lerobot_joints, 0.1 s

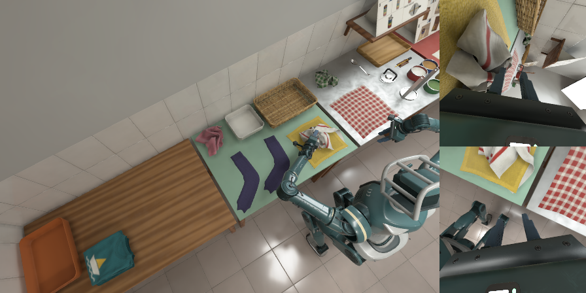R joints 126 76 -87 130 -63 93 -160, 327 -243 212, 25 24 -94, 64 -77 -3, 39. L joints 100 34 -116 101 -32 -7 40, 555 -23 88, 49 -81 -31, 18 -25 95, 31. Torso joints 252. Base. Camera 164 719 1402, 42 -12 -90, -45 -89 -10
{"right_j1.pos": 125.9, "right_j2.pos": 75.5, "right_j3.pos": -86.9, "right_j4.pos": 129.7, "right_j5.pos": -62.9, "right_j6.pos": 92.9, "right_j7.pos": -159.7, "right_grip.pos": 35, "left_j1.pos": 99.5, "left_j2.pos": 34.3, "left_j3.pos": -116.3, "left_j4.pos": 101.2, "left_j5.pos": -32.4, "left_j6.pos": -6.5, "left_j7.pos": 40.1, "left_grip.pos": 29, "t1.pos": 251.7, "forward.pos": 0.0, "left.pos": 0.0, "turn_left.pos": 0.0}

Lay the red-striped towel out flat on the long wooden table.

{"right_j1.pos": 125.9, "right_j2.pos": 75.6, "right_j3.pos": -86.9, "right_j4.pos": 129.6, "right_j5.pos": -62.9, "right_j6.pos": 92.9, "right_j7.pos": -159.8, "right_grip.pos": 35, "left_j1.pos": 112.6, "left_j2.pos": 26.4, "left_j3.pos": -130.6, "left_j4.pos": 105.8, "left_j5.pos": -19.1, "left_j6.pos": -19.8, "left_j7.pos": 42.7, "left_grip.pos": 29, "t1.pos": 251.7, "forward.pos": 0.0, "left.pos": 0.0, "turn_left.pos": 0.0}
